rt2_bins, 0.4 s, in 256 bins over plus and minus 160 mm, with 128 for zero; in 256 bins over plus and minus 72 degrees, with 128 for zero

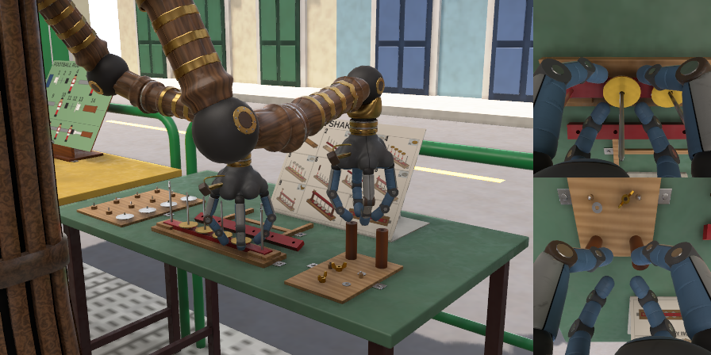R 537 -423 113, 0 0 -100, 71 70 0, 39, tips 0 -30 179, 29 0 179, 0 29 179, -29 0 179. L 419 -160 30, 0 0 -100, -70 71 0, 58, tips 0 39 178, 38 0 178, 0 -39 178, -39 0 179. Base. Camera -557 -1135 520, 72 65 -24, 67 -74 -2

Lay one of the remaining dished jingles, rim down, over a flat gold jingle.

0 128 128 128 128 128 128 203 128 128 128 128 128 128 128 128 128 128 128 128 128 127 141 128 128 128 178 128 128 128 129 128 128 128 128 128 128 128 128 128 128 128
